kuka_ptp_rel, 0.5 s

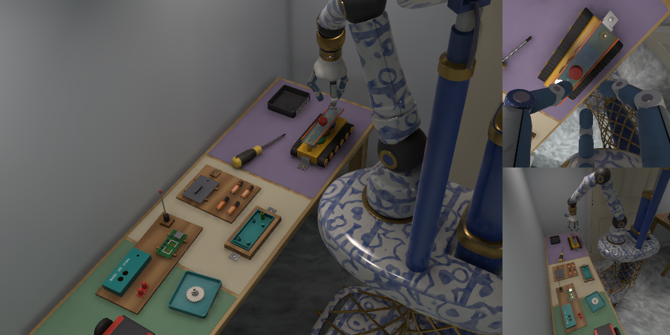R joints 13 22 -28 117 13 44 121, 371 -246 934, -1 -2 -100, -99 -17 1, 37, tips 0 -27 147, 23 13 147, -23 13 147. Torso joints 530. Base. Camera -288 1042 2102, 42 -57 -70, -84 -55 -6

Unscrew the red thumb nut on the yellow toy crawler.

PTP_REL {A1 1.52, A2 3.75, A3 2.73, A4 -0.72, A5 2.94, A6 -2.03, A7 26.09}
GRIP(37.4)
SET_torso({t1 -0.8})
